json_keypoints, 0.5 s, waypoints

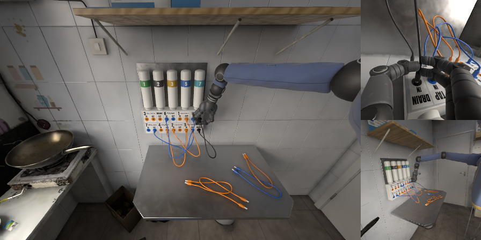R 903 -25 296, 7 30 -95, -24 93 27, 0, tips 0 -13 159, 15 9 161, -15 9 160. Base. Head 7 31. Camera 146 7 772, 85 11 -51, 13 -99 0
{"arm": {"points": [895.0, -61.3, 409.8, 905.6, -34.8, 292.8, 900.7, -16.2, 298.3], "thumb": [0.0, -12.8, 159.2], "index": [15.2, 9.2, 160.5], "middle": [-15.2, 8.6, 160.1]}, "base": [0.0, 0.0, 0.000], "head": [0.130, 0.537]}

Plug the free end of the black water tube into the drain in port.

{"arm": {"points": [904.0, -60.2, 411.4, 914.7, -33.3, 294.5, 909.8, -14.7, 300.1], "thumb": [0.0, -8.2, 156.4], "index": [15.2, 5.6, 158.7], "middle": [-15.2, 5.9, 158.4]}, "head": [0.129, 0.538]}
